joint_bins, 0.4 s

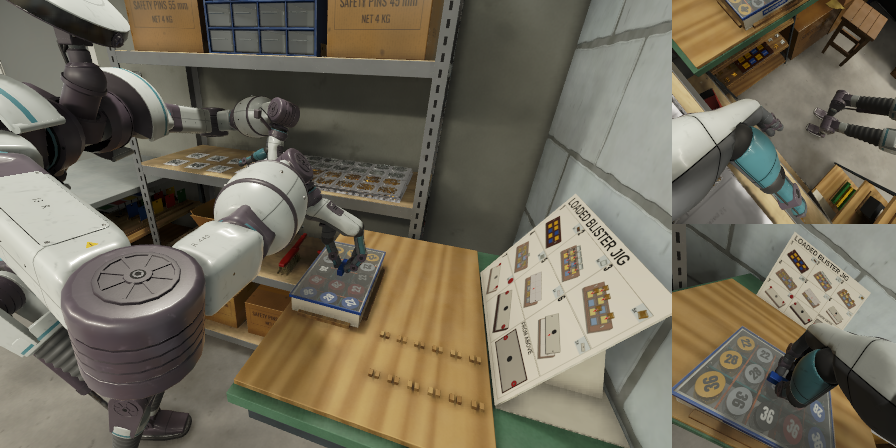R joints 106 39 -84 121 39 -99 96, 690 -69 922, 6 -1 -100, 95 -32 6, 8, tips 22 44 153, 33 72 154, 8 72 154. L joints 57 77 -22 130 105 -104 20, 383 348 984, -73 14 -67, -51 53 67, 119, tips 21 14 152, 30 -130 154, 6 -130 154. Torso joints 409. Base. Camera 645 -735 1352, 3 90 -44, 100 -2 4

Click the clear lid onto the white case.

126 128 127 127 126 129 128 0 128 128 128 128 128 128 128 128 128 128 128 128 128 128 128 128 255 128 128 128 128 128 128 128 128 128 128 128 128 128
